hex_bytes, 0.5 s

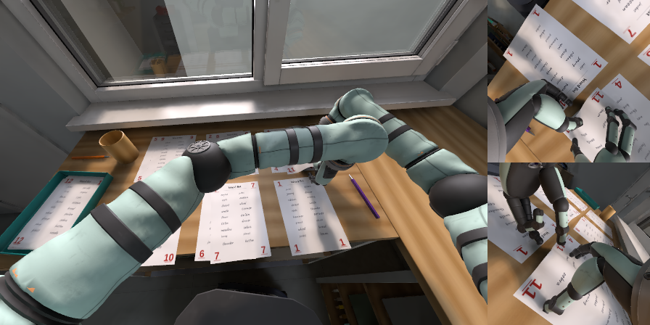R 193 445 341, 0 99 -15, -100 -1 -8, 81, tips 14 -13 101, 17 89 102, 3 97 100. L 190 413 281, -6 67 74, -6 -74 67, 17, tips 12 -19 105, 13 -60 105, 6 -37 62. Base. Head 6 36. Camera 453, -3 80 60, 100 3 0

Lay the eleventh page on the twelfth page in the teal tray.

8008008008008008000008007EB7FF7FF81380C80080080D7E98CF98C7E28157F0DBF80B7B680080B830801800800800800800800800800
